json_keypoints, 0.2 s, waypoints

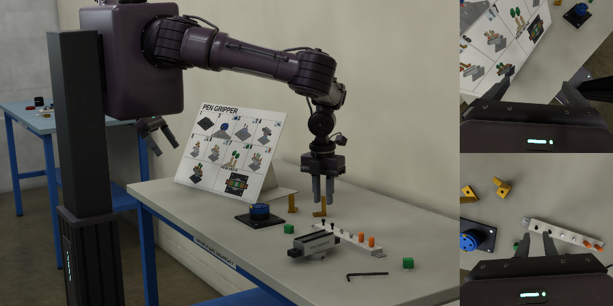R 476 -193 87, 0 0 -100, 40 -91 0, 26. L 277 393 156, 37 -45 -82, -77 -64 0, 110. Base. Camera -551 -1636 621, 45 86 -22, 88 -47 -5
{"right": {"points": [475.5, -193.7, 207.4, 466.2, -171.9, 87.5, 484.9, -214.4, 87.3]}, "left": {"points": [233.2, 446.4, 253.8, 227.2, 351.3, 156.1, 327.1, 434.4, 155.5]}, "base": [0.0, 0.0, 0.000]}

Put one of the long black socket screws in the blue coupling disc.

{"right": {"points": [474.9, -194.3, 194.9, 465.5, -172.5, 75.0, 484.3, -215.0, 74.8]}, "left": {"points": [233.2, 446.4, 253.7, 227.2, 351.4, 156.0, 327.1, 434.5, 155.5]}, "base": [-0.1, -0.1, 0.000]}
